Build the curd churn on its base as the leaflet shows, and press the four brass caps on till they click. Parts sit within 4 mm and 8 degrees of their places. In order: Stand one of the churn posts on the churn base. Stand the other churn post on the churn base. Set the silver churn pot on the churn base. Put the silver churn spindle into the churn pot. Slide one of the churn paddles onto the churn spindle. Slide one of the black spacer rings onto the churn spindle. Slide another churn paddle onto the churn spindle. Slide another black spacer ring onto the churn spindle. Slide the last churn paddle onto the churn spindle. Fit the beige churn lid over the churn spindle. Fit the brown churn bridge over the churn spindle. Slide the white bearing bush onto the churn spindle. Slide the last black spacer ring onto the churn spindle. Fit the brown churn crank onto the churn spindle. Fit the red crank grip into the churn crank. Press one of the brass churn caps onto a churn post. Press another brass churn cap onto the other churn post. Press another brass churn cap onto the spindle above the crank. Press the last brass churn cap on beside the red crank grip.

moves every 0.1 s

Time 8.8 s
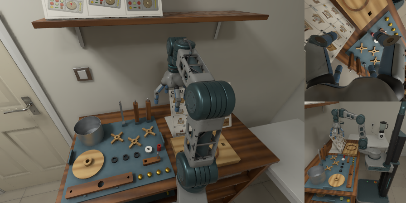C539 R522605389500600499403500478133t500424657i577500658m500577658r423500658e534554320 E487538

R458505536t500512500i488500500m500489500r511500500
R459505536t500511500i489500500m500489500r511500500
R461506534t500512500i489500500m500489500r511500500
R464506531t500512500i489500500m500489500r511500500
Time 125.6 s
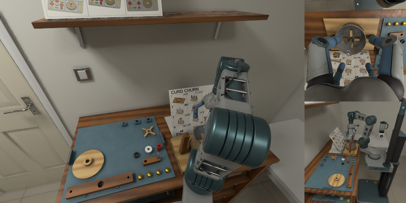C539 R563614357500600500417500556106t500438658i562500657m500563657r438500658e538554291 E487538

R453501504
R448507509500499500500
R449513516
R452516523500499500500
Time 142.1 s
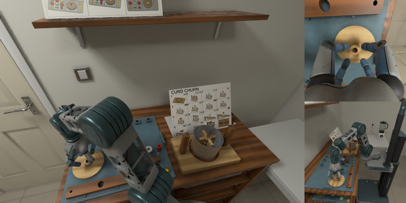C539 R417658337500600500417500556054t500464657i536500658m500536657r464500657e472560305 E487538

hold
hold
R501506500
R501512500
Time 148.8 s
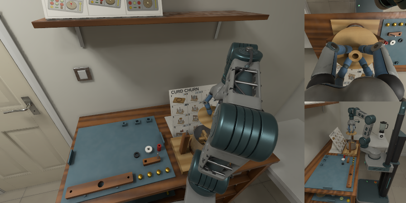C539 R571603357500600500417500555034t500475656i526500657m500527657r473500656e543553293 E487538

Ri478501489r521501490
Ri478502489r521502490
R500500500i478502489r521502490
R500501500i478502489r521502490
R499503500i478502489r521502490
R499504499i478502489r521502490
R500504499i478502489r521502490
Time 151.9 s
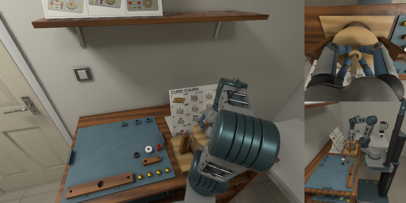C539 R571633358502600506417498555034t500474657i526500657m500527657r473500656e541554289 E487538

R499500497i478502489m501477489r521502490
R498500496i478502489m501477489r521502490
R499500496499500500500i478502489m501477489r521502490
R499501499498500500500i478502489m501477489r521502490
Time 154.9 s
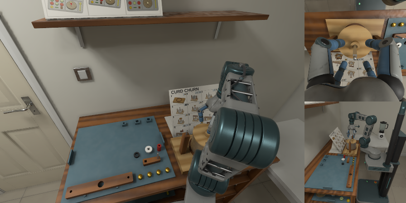C539 R570617357500600501417500556084t500449657i551500657m500551658r449500657e541554290 E487538

R475492495
R463499493
R452505492
R447509491
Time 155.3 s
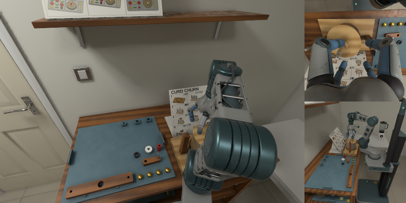C539 R555616354500600501417500556084t500449657i551500657m500551658r449500657e537556284 E487538

R445512491
R445513492499499501500
R446513492
R446513492e488503492
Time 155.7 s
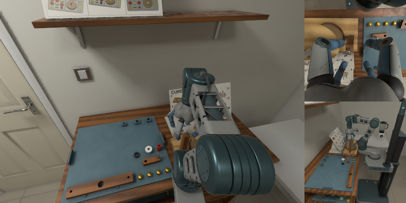C539 R532621351500600500417500555084t500449657i551500657m500552658r449500657e533559278 E487538

R446514490500499500500e488502494
R446514489e490501496
R447515487500499501500
R448515485
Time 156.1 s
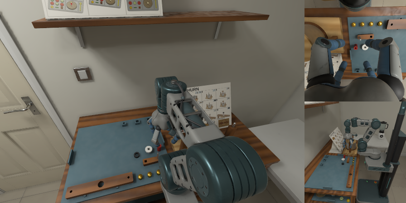C539 R509627346501600500416501555084t500449657i551500657m500552658r449500657e529559277 E487538

R448516483500499501500
R449516481500498501500
R451517479
R452517476
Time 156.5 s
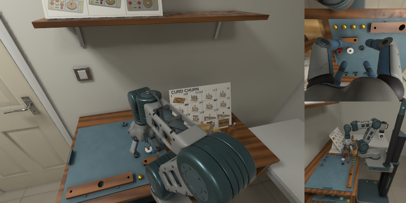C539 R488634338501600500415501553084t500449657i551500657m500552658r449500657e525558277 E487538

R452517475
R452517473500499501500
R453516473
R453516473
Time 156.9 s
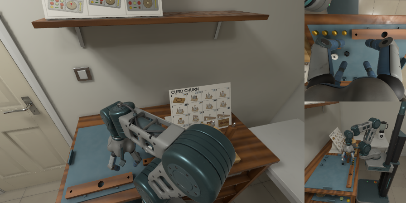C539 R468642326501600500415501553084t500449657i551500657m500552658r449500657e518556279 E487538

R453516473
R454516473
R458516476
R464517481
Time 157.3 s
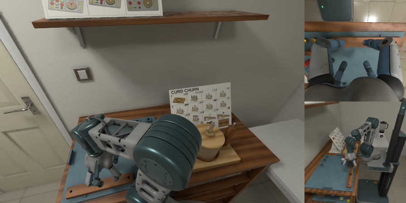C539 R449649315502600501415501553084t500449657i551500657m500552658r449500657e505553283 E487538

R474519487
R485520492
R493515497
R498510500
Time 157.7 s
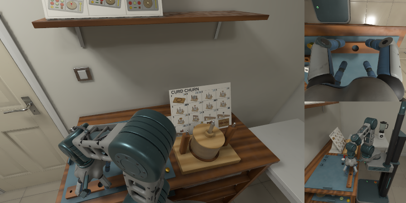C539 R441656311501600500415501553084t500449657i551500657m500552658r449500657e496552285 E487538

R500506501
R501504501
R500503501
R500503501
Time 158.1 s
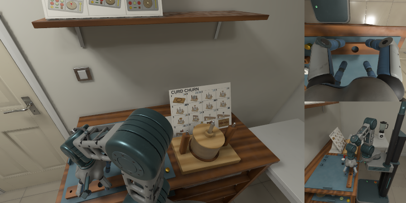C539 R441658311500600500415500552084t500449657i551500657m500552658r449500657e494552285 E487538

hold
hold
hold
R501506500
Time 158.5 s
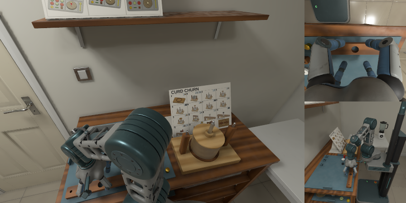C539 R441659311500600500415500552084t500449657i551500657m500552658r449500657e494552286 E487538

R501512499
R501516499
R501517499
R501514500
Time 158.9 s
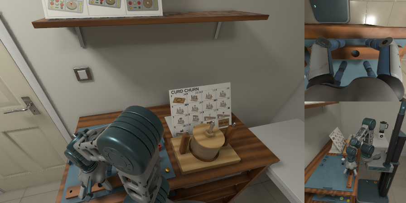C539 R441666311501600500415500552084t500449657i551500657m500552658r449500657e490553287 E487538

R501510500
R500505500
hold
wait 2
Rt500505500i495500500m500495500r505500500
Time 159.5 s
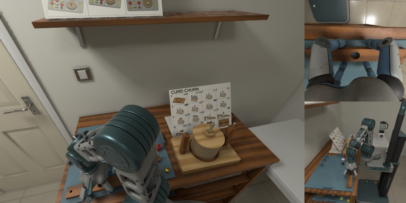C539 R441668311500600500415500552084t500449657i551500657m500552658r449500657e488553288 E487538

hold
Ri495500500m500495500
Rt500504500i495500500m500495500r505500500
Rt500504500i495500500m500495500r505500500
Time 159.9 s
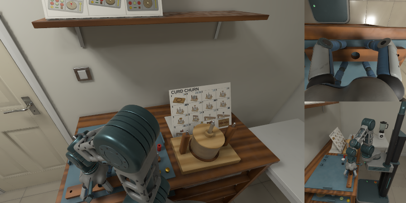C539 R441668311500600500415500552073t500454657i546500658m500546658r454500657e488553288 E487538

Rt500504500i495500500m500495500
Rt500504500i495500500m500495500r505500500
R501500500t500504500i499500500m500499500r499500500
Rt500504499i492500498m500491498r508500498
Rt500509497i483500494m500482494r517500495
R500499500t500514495i475500491m500474491r525500492
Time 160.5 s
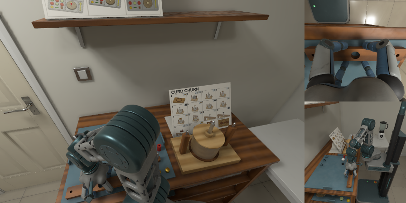C539 R442668311500600500415500552063t500459657i541500657m500541657r459500657e489553288 E487538

R500492500i477500492m500476492r523500493
R501484501
R505478503
R510474505
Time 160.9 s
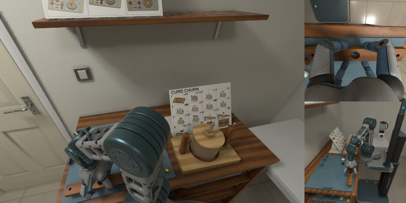C539 R443661312500600500415500552062t500460656i540500657m500541657r459500657e493552286 E487538

R521470511
R532468517
R539468521
R541469522e536508485
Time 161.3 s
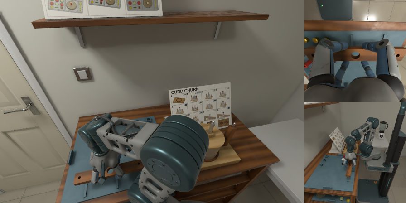C539 R456647319500600501415499552062t500460656i540500657m500541657r459500657e510554282 E487538

R541470522
R541469522
R542468523500501499500
R542468523
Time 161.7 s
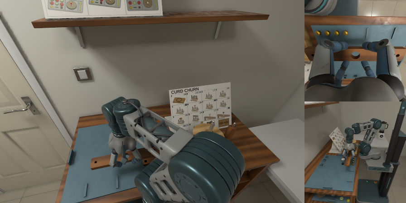C539 R474634328499600501415499553062t500460656i540500657m500541657r459500657e522558276 E487538

R541469521
R542470521499501499500
R543471521
R545472520500501499500
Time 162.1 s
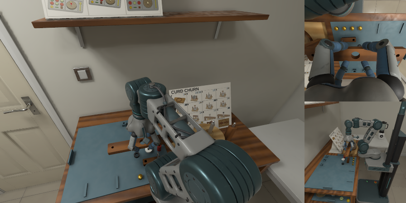C539 R492621337500600500415500553062t500460656i540500657m500541657r459500657e527560274 E487538

R546473518
R547474517500501500500
R549477517500501500500
R550480516
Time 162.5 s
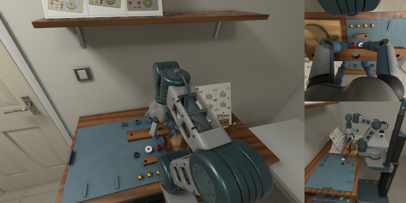C539 R512611344499600500416499554062t500460656i540500657m500541657r459500657e531560275 E487538

R552483514500501499500
R554484512
R555486511
R555488510
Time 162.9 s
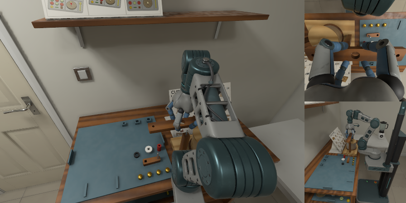C539 R534604348499600500416499555062t500460656i540500657m500541657r459500657e533559278 E487538

R555490509500501499500
R556490508
R555491508
R552493508
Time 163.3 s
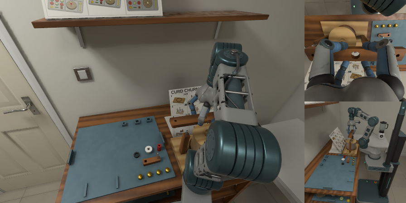C539 R557600352499600500417499555062t500460656i540500657m500541657r459500657e538556284 E487538

R545498509
R537502509
R525507509
R514511508
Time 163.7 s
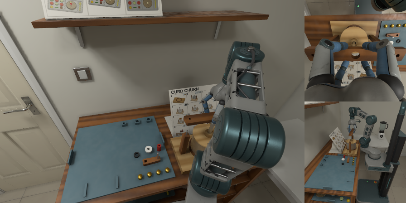C539 R570602355499600500417500555062t500460656i540500657m500541657r459500657e543554290 E487538

R505511506
R501508505
R500505503
R499503502
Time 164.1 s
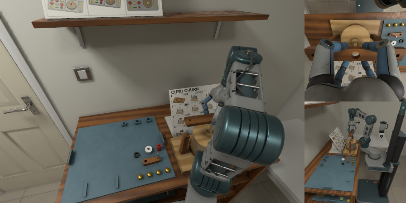C539 R571605357500600500417500555062t500460656i540500657m500541657r459500657e544554291 E487538

R499502501
R500502501
Re497499502
hold
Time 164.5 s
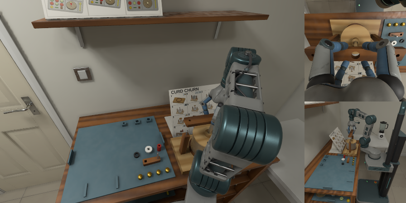C539 R571606357500600500417500556062t500460656i540500657m500541657r459500657e543554292 E487538

hold
hold
R500506499
R499513499
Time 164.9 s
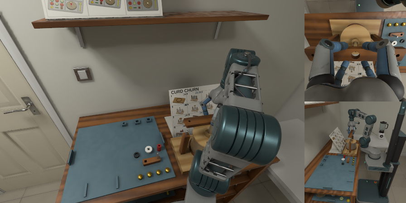C539 R571608357500600500417500556062t500460656i540500657m500541657r459500657e543554291 E487538

R499518499
R500520500
R500519500
R500514500500501500500
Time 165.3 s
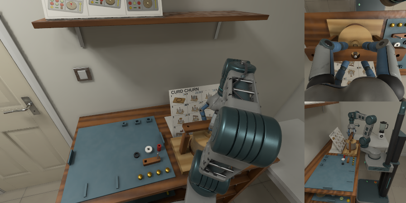C539 R571616357500600500417500556062t500460656i540500657m500541657r459500657e543554291 E487538

R500509500
R500506500
R500505500
R500505500
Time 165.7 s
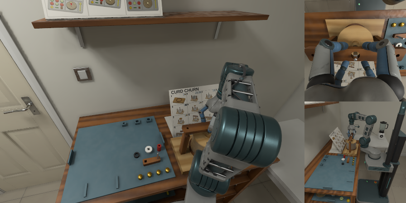C539 R571619357500600500417500556062t500460656i540500657m500541657r459500657e543554291 E487538

R500505499
R500505499
hold
hold
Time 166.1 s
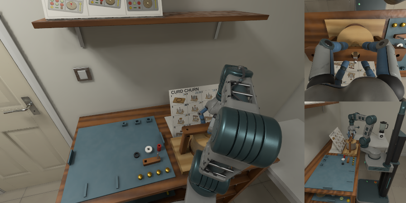C539 R571621357500600500417500556062t500460656i540500657m500541657r459500657e543554290 E487538

hold
R500506500
R499512500
R499513500
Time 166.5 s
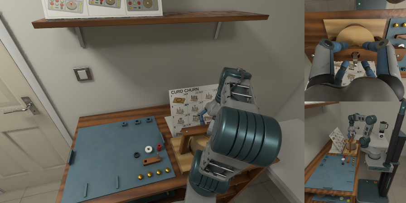C539 R570624357500600500417500556062t500460656i540500657m500541657r459500657e543554291 E487538

R499509500
R500504500
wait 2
Rt500506499i489500497m500488497r511500497
Rt500500499i500500499m500499500r501500500
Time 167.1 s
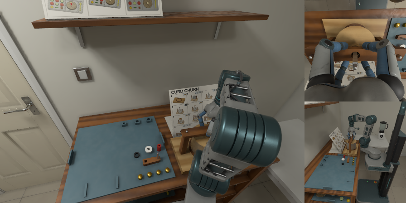C539 R570626357500600500417500556063t500459657i541500657m500541657r459500657e543554291 E487538

Rt500498500i502500500m500502500r498500500
Rt500496500i504500500m500504500r496500500
R500501500t500494501i506500501m500506500r494500500
Rt500494501i506500501m500506500r494500500
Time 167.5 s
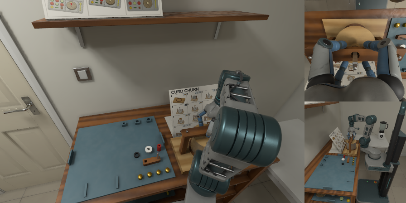C539 R570626357500600500417500556074t500454657i546500657m500546658r454500657e543554291 E487538

Rt500497501m500504500r496500500
Ri502500500r499500500
R500497500
R500493500
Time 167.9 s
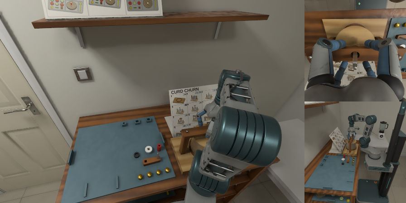C539 R570625357500600500417500556078t500452658i549500658m500549658r452500657e543554291 E487538

R500490499
R500488500
R500490500
hold
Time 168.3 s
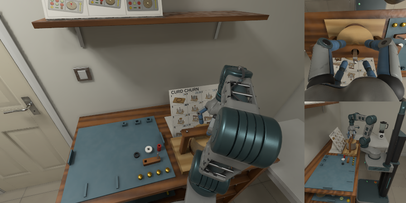C539 R570621357500600500417500556078t500452658i549500658m500549658r452500657e542554290 E487538

R500499500
hold
hold
R500490500t500512500i488500500m500488500r511500500
R499480500
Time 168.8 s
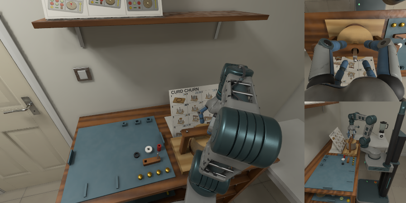C539 R570618357500600500417500556066t500458658i543500658m500543658r457500657e542554290 E487538

R495471500t500503500i496500500m500496500r503500500
R490469500500499500500t500506498i490500497m500490497r510500498
R482475500t500502500i497500500m500497500r504500500
R474484500499498500500t500506498i491500498m500491498r508500498
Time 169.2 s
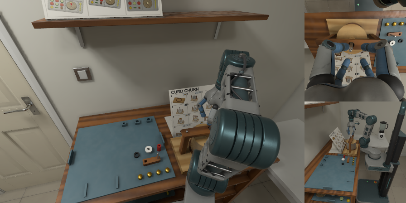C539 R565607357500600500417500555052t500464657i535500657m500535657r465500657e541554290 E487538

R462495499499497500500t500512497i483500495m500483495r515500495
R452504498500497500500t500502500i497500500m500497500r503500500
R446511497500496501500t500495502i507500502m500507502r494500502
R445515498500496501500
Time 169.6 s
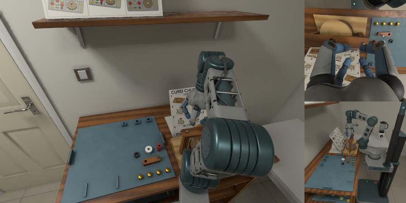C539 R545609356500600500414500551047t500466657i532500656m500532656r468500656e537556286 E487538

R446518499500496500500r494500502e490503494
R446519499500495500500
R448524499500495500500
R453530500500495501500
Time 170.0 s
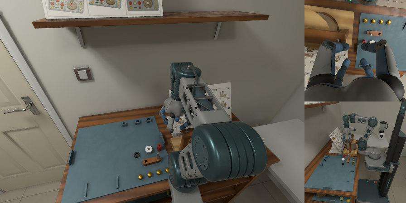C539 R523619356501600500411501545053t500464657i536500657m500536657r464500657e533556284 E487538

R458537501500496501500
R462541501500497501500
R464544501500497501500
R466545501
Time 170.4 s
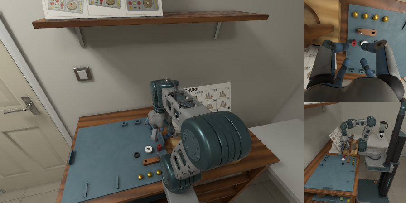C539 R506637356501600499409501541053t500464657i536500657m500536657r464500657e528555289 E487538

R467545501
R470543501
R478538500
R487532500
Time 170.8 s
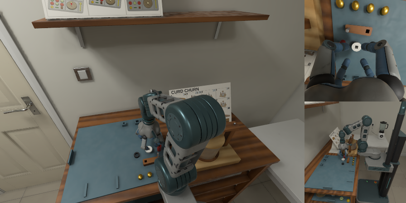C539 R495654356501600499409501540053t500464657i536500657m500536657r464500657e521553299 E487538

R494522500
R498513501
R500507500
R501504500
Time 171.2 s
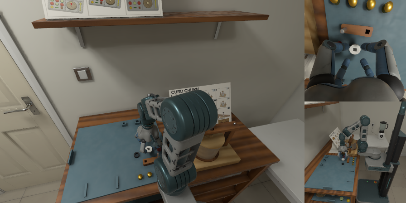C539 R494660356500600500409500541053t500464657i536500657m500536657r464500657e519552303 E487538

R501503500
R500502500
R500501500
R500500500500499500500
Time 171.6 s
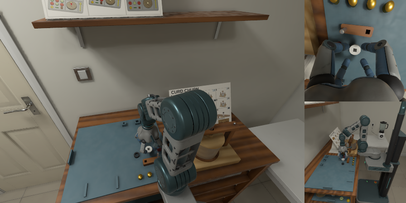C539 R494661356500600500409500541053t500464657i536500657m500536657r464500657e519552304 E487538

hold
hold
R500506500
R501511500
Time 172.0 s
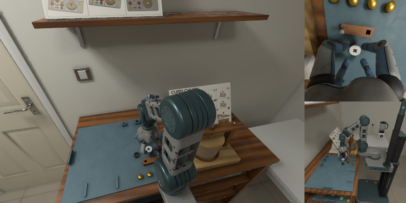C539 R494662356500600500408500540053t500464657i536500657m500536657r464500657e518552305 E487538

R501514501
R501514500
R500512500
R500509500
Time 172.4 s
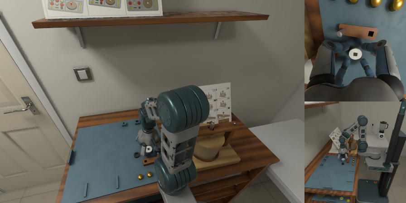C539 R495668357500600500408500540053t500464657i536500657m500536657r464500657e517552309 E487538

hold
hold
hold
R500500500t500505500i496500500m500496500r505500500
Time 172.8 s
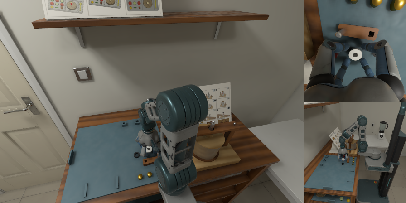C539 R495668356500600500408500540053t500464657i536500657m500536657r464500657e516553310 E487538

hold
Rt500505500i496500500m500496500r505500500
Rt500505500i496500500m500496500r505500500
Rt500505500i496500500m500496500r505500500
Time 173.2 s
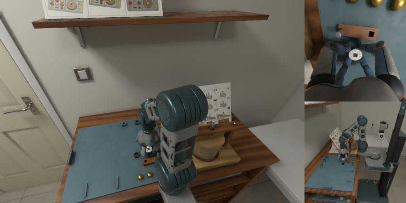C539 R495668356500600500408500540041t500471657i531500657m500531657r470500657e516553310 E487538

Rt500505500i496500500m500496500r505500500
Rt500505500i496500500m500496500r505500500
Rt500501500i501500500m500500501r501500500
Rt500503498i496500498m500495498r505500497
Rt500506497i491500497m500490496r510500496
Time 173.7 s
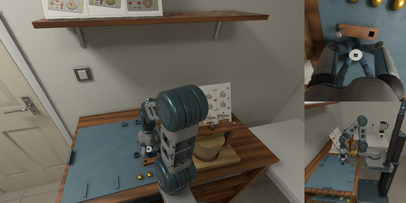C539 R495668357500600500408500540037t500473658i529500657m500530658r473500658e516553310 E487538

R500496500i492500497m500492496r508500496
R500489500t500505498m500493497r507500497
R503479500
R507469500
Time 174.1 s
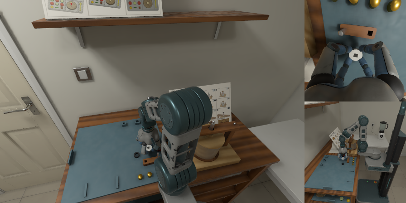C539 R495664356500600500408500540036t500474657i528500657m500529657r474500657e518552306 E487538

R514461500m500492497r508500497
R522457499i492500497
R527454499
R529454499499501500500
